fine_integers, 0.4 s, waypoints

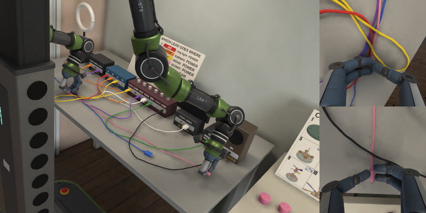R 307 -527 20, 0 0 -100, 99 14 0, 6, tips 0 -13 128, 12 10 130, -12 11 130. L 223 215 20, 0 0 -100, -99 -17 0, 0, tips 0 6 130, 12 -7 131, -12 -7 130. Base. Camera -494 -842 742, 70 51 -50, 66 -73 18
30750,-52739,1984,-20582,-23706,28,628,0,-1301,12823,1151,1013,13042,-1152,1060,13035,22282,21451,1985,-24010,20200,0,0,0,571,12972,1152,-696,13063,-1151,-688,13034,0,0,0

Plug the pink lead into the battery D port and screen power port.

30734,-52743,1979,-20581,-23706,22,0,0,-1067,12705,1151,648,12829,-1152,845,12909,22195,21882,2264,-24007,20197,0,33,0,1081,12875,1152,-1160,13034,-1151,-1157,13012,4,-12,-2
